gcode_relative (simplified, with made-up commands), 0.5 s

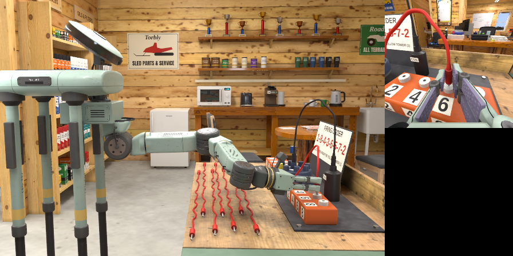R 919 -299 111, 96 23 -17, 24 -97 0, 15. Base. Camera 563 -1467 432, -3 99 -12, 100 3 0

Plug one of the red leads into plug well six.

G91 G1 X-0.1 Y0.6 Z-15.0 A0.0 B0.0 C0.0 S0.0
